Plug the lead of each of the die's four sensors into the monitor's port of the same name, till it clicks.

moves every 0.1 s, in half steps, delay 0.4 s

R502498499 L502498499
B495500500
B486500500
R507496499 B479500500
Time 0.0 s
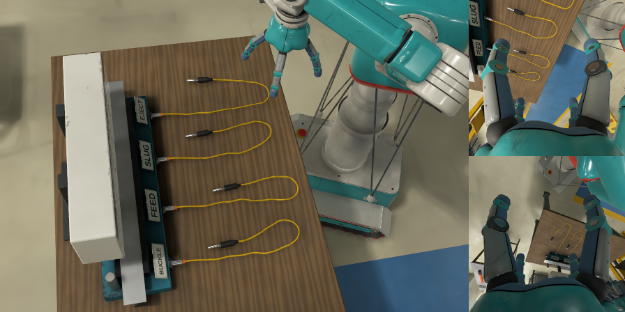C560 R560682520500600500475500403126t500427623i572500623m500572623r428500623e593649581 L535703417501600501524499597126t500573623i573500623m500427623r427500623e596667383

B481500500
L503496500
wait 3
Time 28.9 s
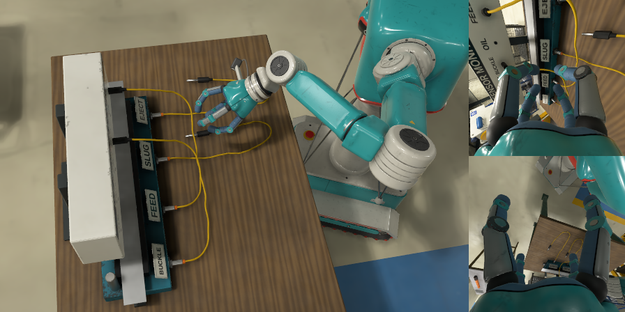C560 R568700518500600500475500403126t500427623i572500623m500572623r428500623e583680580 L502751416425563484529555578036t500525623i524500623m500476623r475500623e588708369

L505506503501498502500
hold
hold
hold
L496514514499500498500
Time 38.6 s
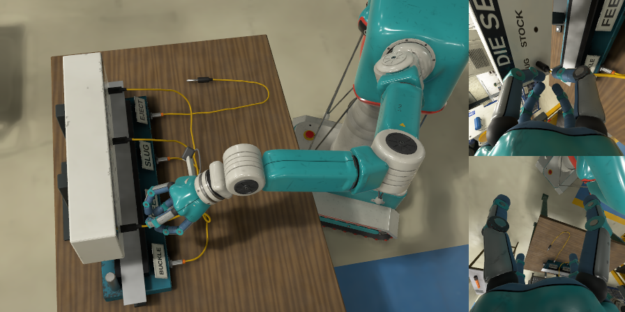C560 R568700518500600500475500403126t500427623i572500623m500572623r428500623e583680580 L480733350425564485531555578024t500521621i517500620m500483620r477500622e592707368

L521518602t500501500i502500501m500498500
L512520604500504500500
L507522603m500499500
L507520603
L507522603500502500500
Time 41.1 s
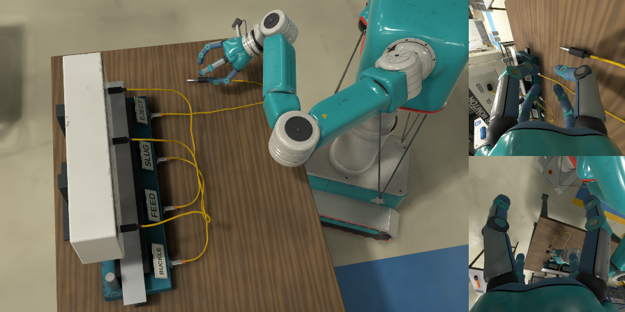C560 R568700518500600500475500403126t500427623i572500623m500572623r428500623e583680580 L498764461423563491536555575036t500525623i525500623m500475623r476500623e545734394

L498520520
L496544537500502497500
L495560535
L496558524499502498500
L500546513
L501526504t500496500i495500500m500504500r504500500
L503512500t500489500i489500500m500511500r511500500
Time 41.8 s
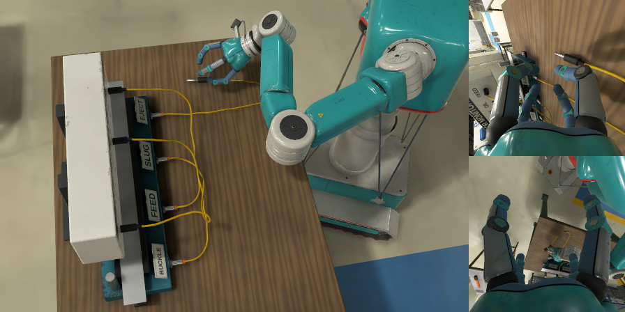C560 R568700518500600500475500403126t500427623i572500623m500572623r428500623e583680580 L498770466423564492538554575036t500525623i525500623m500475623r476500623e542739399

L502506499t500490496i485500494m500515494r515500494
L502504499t500476485i465500476m500534477r534500477
L500502500t500467472i458500456m500541457r543500455
Lt500466470i466500461m500534462r543500453
L503496500i469500466m500532466
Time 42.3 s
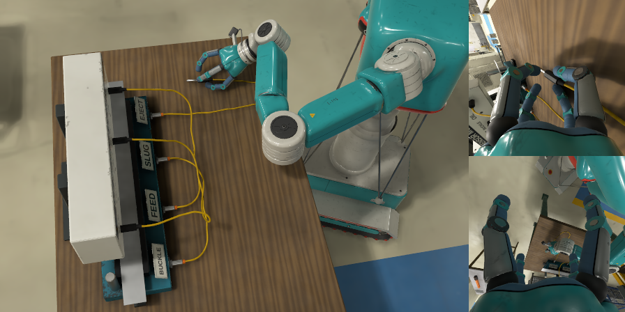C560 R568700518500600500475500403126t500427623i572500623m500572623r428500623e583680580 L497780469424564492538555575023t500518623i518500623m500481623r481500623e541744400

L502484499t500469472
L502468499t500469473
L502450499
L503446500t500472476i470500465m500532465r544500452
L503462500
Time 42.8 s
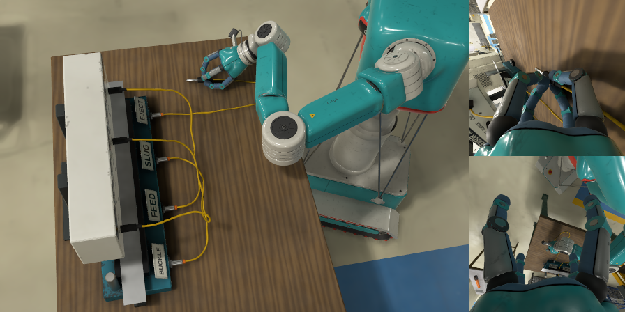C560 R568700518500600500475500403126t500427623i572500623m500572623r428500623e583680580 L497780469424564492538555574005t500513620i503500615m500495615r485500621e541743400

hold
hold
hold
L502466493r544500451
L503432482
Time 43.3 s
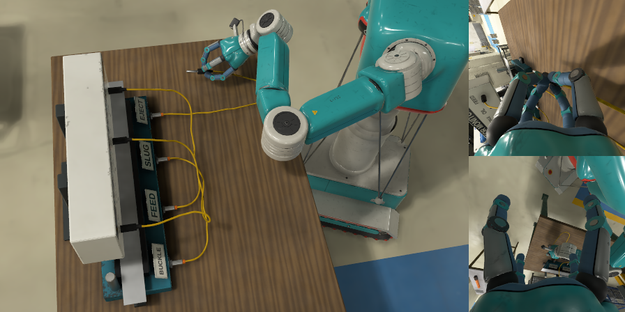C560 R568700518500600500475500403126t500427623i572500623m500572623r428500623e583680580 L498770469424564492538555574003t500512619i503500615m500495616r484500621e541739400

L506408469
L507400458500498500500
L507406442
L505418427500498500500
L502438408t500472477r543499450
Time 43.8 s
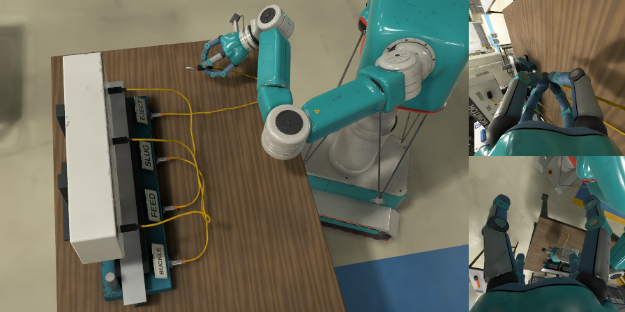C560 R568700518500600500475500403126t500427623i572500623m500572623r428500623e583680580 L497764467424564492538555575003t500512619i503500615m500495616r484500621e542735399

L501458396500498500500
L498478390
L497490389500498500500
L497494389500498500500
L496494387r543499449
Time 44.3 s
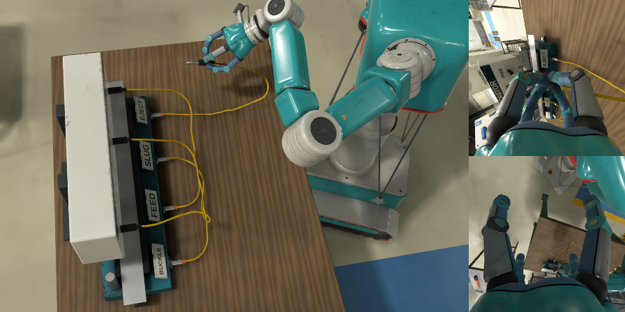C560 R568700518500600500475500403126t500427623i572500623m500572623r428500623e583680580 L498742450424564491537554575003t500512619i503500615m500495616r484500621e554721385

L496494387500498500500
L494496389
L484496392500498500500t499472477r543499449e567470500
L471496395t499472477r543499449e536488499
L450498404501498502500r543499449e497506497
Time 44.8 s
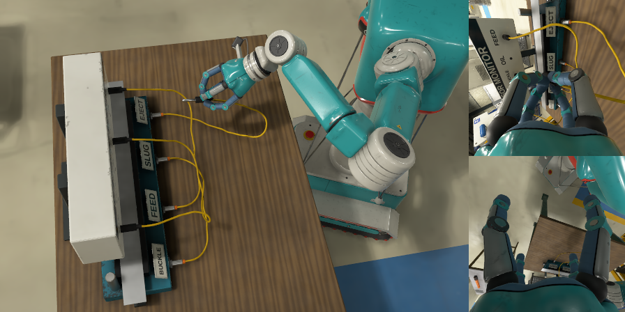C560 R568700518500600500475500403126t500427623i572500623m500572623r428500623e583680580 L497739417424564490536554576003t500512619i503500615m500495616r484500621e590707369

L430496418t499473478r543499449
L413498437500498500500t499473478r543499449
L405500456t499473478r543498449
L420500475t499473478r543498448
L447498486t499473478r543498448
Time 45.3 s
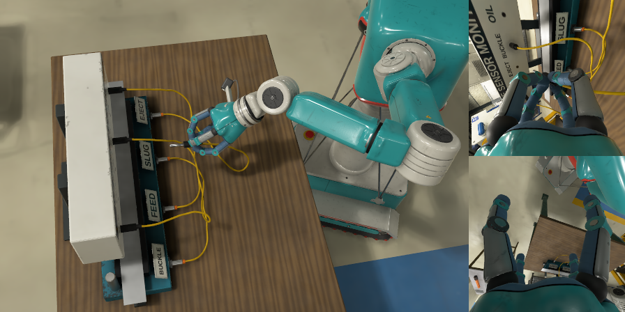C560 R568700518500600500475500403126t500427623i572500623m500572623r428500623e583680580 L488739389424564489534554577003t500512619i503500615m500495616r484500621e595705369

L478496495t499473478r543498448
L494496499t499473478r543498448
Lt499473478r543498448
Lt499473478r543498448
Lt499473478r543498447
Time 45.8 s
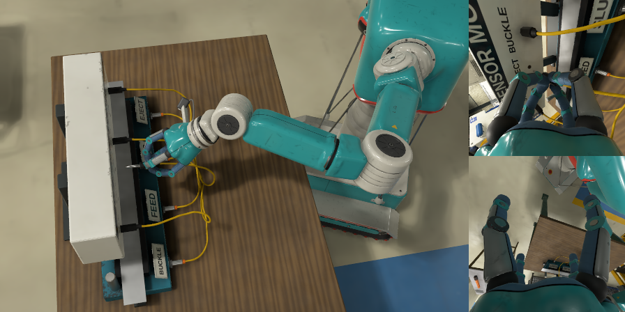C560 R568700518500600500475500403126t500427623i572500623m500572623r428500623e583680580 L468739380424564489534554577003t500512619i503500615m500495616r484500621e579714370

Lt499473478r543498447
Lt499473479r543498447
Lt499473479r543498447
L502496499499500498500t499473479r543498447
L495492497501504489500t499473479r543498447
L488490494505508481500t499473479r543498447
L486494496503506485500t499473479r543498447
L489496499t499473479r543498446
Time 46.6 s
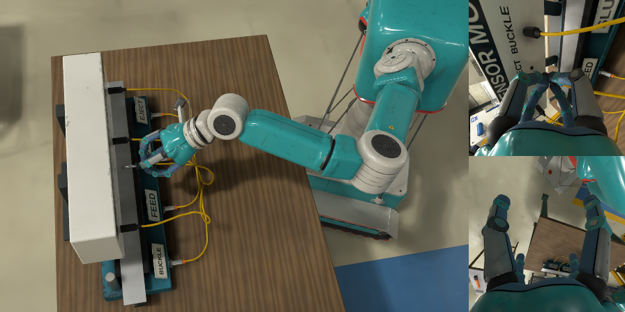C560 R568700518500600500475500403126t500427623i572500623m500572623r428500623e583680580 L468739380424564488534554577003t500512619i503500615m500495616r484500621e579714370

L490496498t499474479r543498446
L490496498500500500500t499474479r543498446
Lt499474479r543498446
L499496498t499474479r543498446
L502496499t499474479r543498446
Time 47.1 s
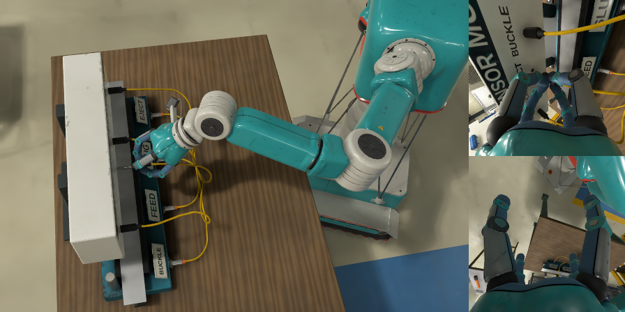C560 R568700518500600500475500403126t500427623i572500623m500572623r428500623e583680580 L465739380431572492542549576003t500512620i503500615m500495616r484500621e572717373

Lt499474479r543498446
L500498500t499474480r543498446
L496498498t499474480r543498446
L490496498t498474480r543498445
L487496497t498474480r543498445
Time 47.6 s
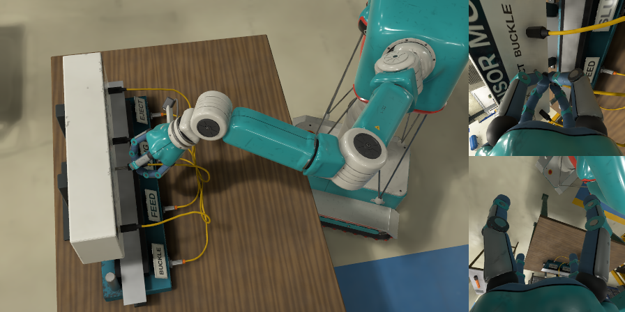C560 R568700518500600500475500403126t500427623i572500623m500572623r428500623e583680580 L464739379431572492542549576003t500512620i503500615m500495616r484500621e571717373

L487496497t498474480r543498445
L485496497t498474480r543498445
L482498497t498474480r543498445
L485498497t498474480r543498445
L482498497t498475480r543498445
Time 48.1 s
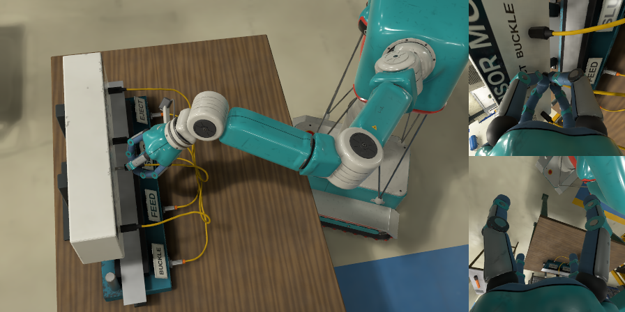C560 R568700518500600500475500403126t500427623i572500623m500572623r428500623e583680580 L462739379431572492542549576003t500512620i503500615m500495616r484500621e568718375

L478498495t498475480r543498445
L475498495t500470472r544500451
L476498496
L481498495
L481496495
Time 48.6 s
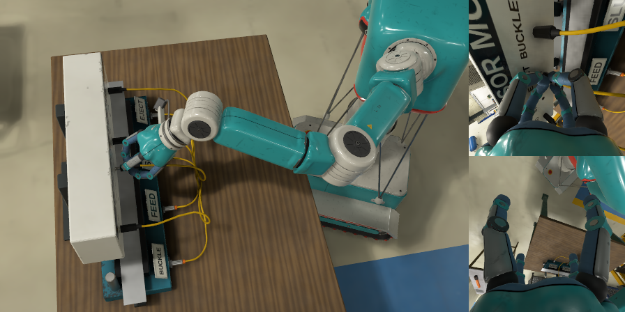C560 R568700518500600500475500403126t500427623i572500623m500572623r428500623e583680580 L459738379432572492543549576004t500512620i503500615m500495616r484500621e565720377

hold
hold
L489496496t500476481i475500475m500527475r538500466
L496496498t500491495i490500493m500511493r516500492
L499496498t500501500i501500500m500500501r500500501
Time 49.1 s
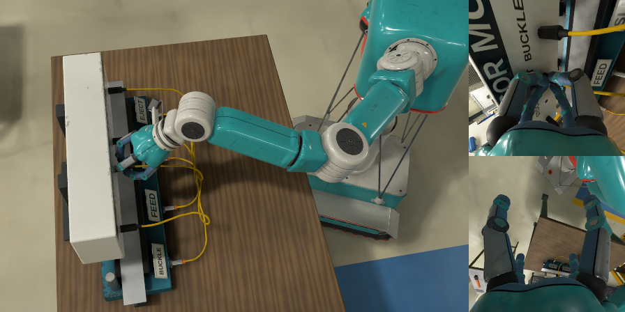C560 R569699518499600500475500403126t500427623i572500623m500572623r428500623e583680580 L457739378432573492543548576003t500512619i503500615m500495616r484500621e562720378

L502498499t500502500i502500500m500499500r499500500
L504498499t500503500i502500499m500498499r498500499
L506500501t500504500i502500499m500498499r498500499
L511498501t500508502i510500504m500491503r495500500
L520492502t500511503i513500506m500488505r494500501
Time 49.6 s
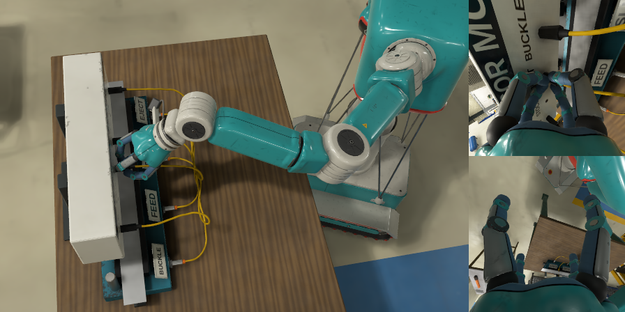C560 R568700518500600500475500403126t500427623i572500623m500572623r428500623e583680580 L457738378431572492542549576007t500513620i506500617m500493618r481500623e564720377

L532482505t500510503i513500505m500488505r496500501
L545474507t500503502i509500503m500492503
L560464510i506500502m500495502
L573458513m500497501
L580456512
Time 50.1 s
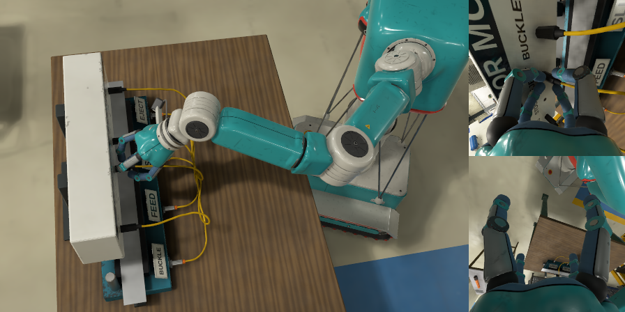C560 R568700518500600500475500403126t500427623i572500623m500572623r428500623e583680580 L460738379431572492542549576027t500523622i516500620m500483620r476500622e568718375

L578456514
L564462512i501500500
L546474509m500499500
L524486504
hold
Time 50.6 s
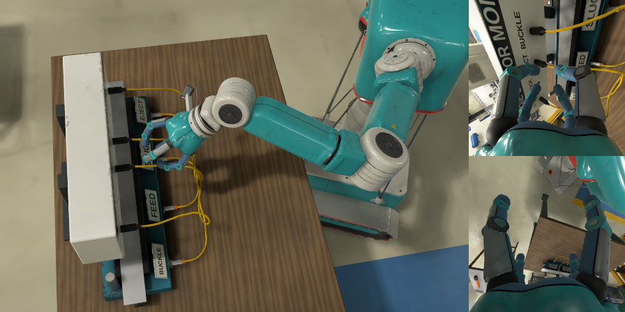C560 R568700518500600500475500403126t500427623i572500623m500572623r428500623e583680580 L477728382431572492542549576035t500525623i524500623m500476623r475500623e584710370

hold
hold
hold
hold
hold
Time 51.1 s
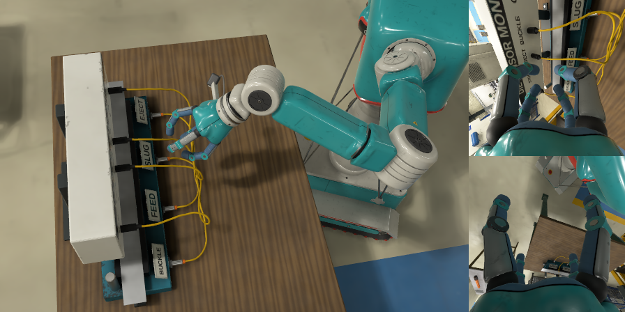C560 R568700518500600500475500403126t500427623i572500623m500572623r428500623e583680580 L485724383431572492542549576036t500524623i524500623m500475623r475500623e589707369

hold
hold
hold
hold
hold
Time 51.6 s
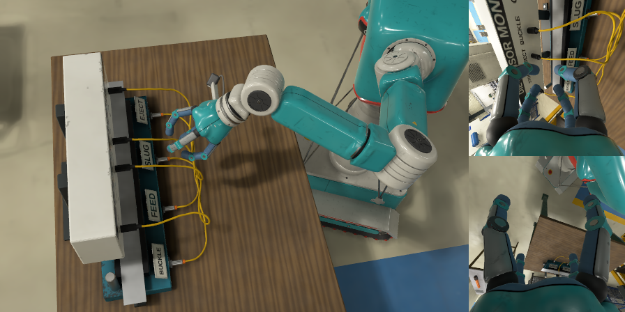C560 R568700518500600500475500403126t500427623i572500623m500572623r428500623e583680580 L485724383431572492542549576036t500524623i524500623m500475623r475500623e589707369

hold
hold
hold
hold
hold
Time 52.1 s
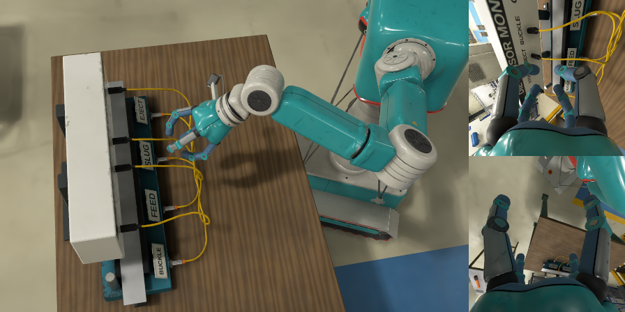C560 R568700518500600500475500403126t500427623i572500623m500572623r428500623e583680580 L485724383431572492542549576036t500524623i524500623m500475623r475500623e589707369

done
